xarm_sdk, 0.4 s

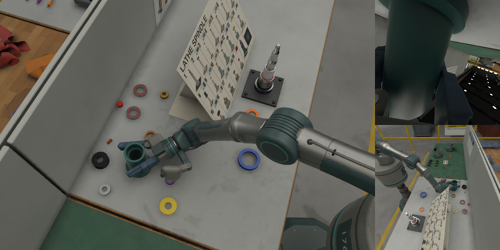R 779 -242 76, 84 51 -18, -52 86 1, 86. Base. Camera 589 121 1116, 1 -46 -89, -100 -2 1
arm.set_servo_cartesian([779.5, -241.7, 76.5, 175.5, 79.8, -153.3])
arm.set_gripper_position(808)
base.move(0.0, 0.0, 0.0)

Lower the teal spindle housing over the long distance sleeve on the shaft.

arm.set_servo_cartesian([780.2, -243.2, 89.6, 177.3, 79.5, -151.5])
arm.set_gripper_position(714)
